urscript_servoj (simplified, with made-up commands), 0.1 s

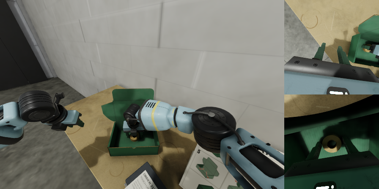R joints 114 -5 -110 57 -89 68 -119, 591 46 800, 13 1 -99, 4 -100 0, 69. L joints 98 62 -62 119 64 -88 55, 531 313 962, 45 3 -89, 4 -100 -1, 40. Torso joints 397. Base. Camera 208 0 1324, 86 0 -52, 0 -100 0
right: servoj([1.9957, -0.0828, -1.9238, 0.9913, -1.5449, 1.1787, -2.0794])
right: rq_move(94)
left: servoj([1.7017, 1.0846, -1.0867, 2.0838, 1.1167, -1.5385, 0.9564])
left: rq_move(163)
set_torso([0.397])
set_base([0.000, 0.000, 0.0000])

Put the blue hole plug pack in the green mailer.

right: servoj([2.0831, -0.0538, -1.8931, 1.0583, -1.5016, 1.2370, -2.0649])
left: servoj([1.7012, 1.0844, -1.0872, 2.0845, 1.1159, -1.5384, 0.9573])
